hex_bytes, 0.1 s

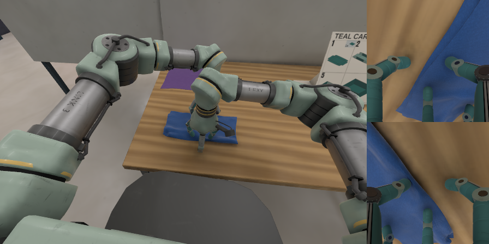R 66 456 310, 0 100 1, -93 0 -36, 62, tips 0 -39 147, 34 20 147, -34 19 146. L 89 457 454, 0 100 0, 78 0 -63, 63, tips 0 39 147, 34 -20 146, -34 -20 147. Base. Head 9 49. Camera 1278, 0 75 66, 100 0 0

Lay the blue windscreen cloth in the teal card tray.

8017FF8158008008008F88008008008008008008008008008037FD8148008008008ED800800800800800800800800800800800800800800
